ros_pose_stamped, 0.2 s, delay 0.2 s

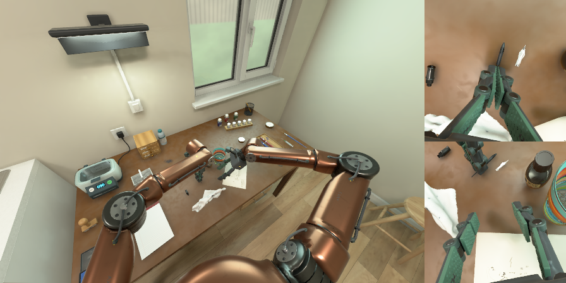R 573 -341 808, 29 49 -82, 87 -50 1, 60. L 627 -221 769, 0 1 -100, 4 -100 -1, 1. Camera 198 -44 1532, 61 -38 -70, -53 -85 0
right_pose: {position: {x: 0.5733, y: -0.3406, z: 0.8082}, orientation: {x: -0.824, y: -0.480, z: -0.263, w: 0.147}}
right_gripper: {position: 0.0600}
left_pose: {position: {x: 0.6267, y: -0.2208, z: 0.7689}, orientation: {x: -1.000, y: -0.019, z: 0.001, w: 0.003}}
left_gripper: {position: 0.0009}

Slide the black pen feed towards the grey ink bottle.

right_pose: {position: {x: 0.5734, y: -0.3404, z: 0.8082}, orientation: {x: -0.824, y: -0.480, z: -0.263, w: 0.147}}
left_pose: {position: {x: 0.6270, y: -0.2212, z: 0.7708}, orientation: {x: -1.000, y: -0.019, z: 0.001, w: 0.002}}
left_gripper: {position: 0.0000}
